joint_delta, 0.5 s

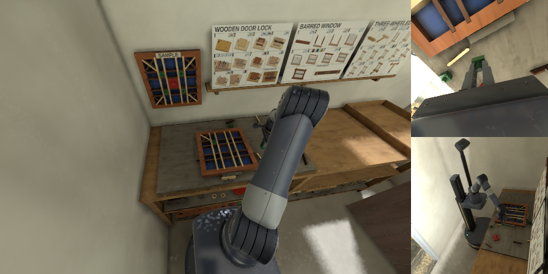R joints 34 50 76 -1 51 -114, 494 -295 113, 3 -3 -100, 98 -17 4, 14. Torso joints 545. Base. Head -8 48. Camera 19 141 769, 66 -10 -74, -15 -99 0

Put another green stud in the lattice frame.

R343414681453366613486 B500500500
